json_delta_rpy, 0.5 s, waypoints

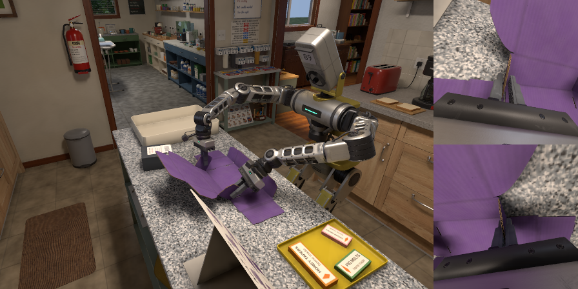R 612 -117 887, 5 14 -99, 10 -99 -13, 2. L 608 125 880, 75 -18 -64, -13 -98 13, 13. Base. Camera 1037 826 1529, -41 -78 -47, -89 46 -1

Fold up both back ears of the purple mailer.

{"right": {"position": {"x": -13.2, "y": -1.7, "z": -2.4}, "rotation": {"roll": 0.0, "pitch": -18.1, "yaw": 1.2}, "grip": 0.00}, "left": {"position": {"x": -6.0, "y": 1.2, "z": 3.1}, "rotation": {"roll": 4.0, "pitch": 19.2, "yaw": -4.7}}, "base": {"forward": 0.1, "left": 0.0, "turn_left": 0.0}}
